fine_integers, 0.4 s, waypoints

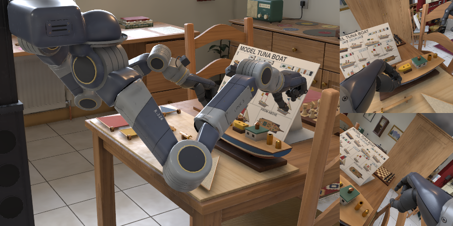R 615 -276 230, 48 13 -87, 84 22 50, 13, tips 15 27 124, 15 67 125, 6 43 74, -10 41 66, -22 39 60. L 542 -18 144, 9 -42 -91, -99 4 -11, 0, tips 15 -43 124, 24 -52 126, 7 -51 126, -10 -41 64, -21 -39 58. Base. Camera -359 -1230 651, 50 81 -32, 85 -52 -1
61464,-27587,23016,16922,21882,5922,1322,1495,2683,12395,1509,6688,12520,645,4321,7386,-1017,4052,6598,-2176,3858,5962,54156,-1764,14350,19625,-20865,5458,0,1548,-4337,12441,2359,-5220,12572,668,-5088,12570,-994,-4051,6421,-2121,-3919,5798,0,0,0

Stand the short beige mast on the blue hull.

61498,-27616,23033,16989,21913,5837,1440,1490,2676,12393,1471,6740,12495,637,4341,7366,-1021,4070,6561,-2105,3936,5890,53336,170,12095,20653,-21600,4024,536,1535,-3442,12421,2377,-5916,12512,634,-5879,12527,-988,-4017,6554,-2071,-3919,5928,-15,36,2
